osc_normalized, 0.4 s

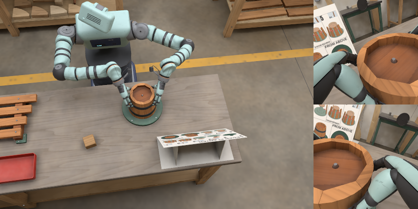R 584 123 956, 2 50 -86, 99 -12 -5, 81, tips 9 -15 101, 17 91 103, 4 89 105. L 587 241 957, -3 -48 -88, -100 -2 4, 81, tips 9 14 101, 18 -94 102, 3 -90 105. Base. Camera 1343 92 2381, -44 10 -89, 14 99 4

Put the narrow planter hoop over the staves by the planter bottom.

[-0.004, -0.077, 0.011, 0.000, 0.000, 0.000, -0.69, -0.002, 0.007, -0.001, 0.000, 0.000, 0.000, 0.000, 0.000, 0.000, 0.009, 0.077, 0.009, 0.000, 0.000, 0.000, -0.76, 0.000, 0.000, 0.000, 0.000, 0.000, 0.000, 0.000, 0.000, 0.000, 0.000, 0.000, 0.000]
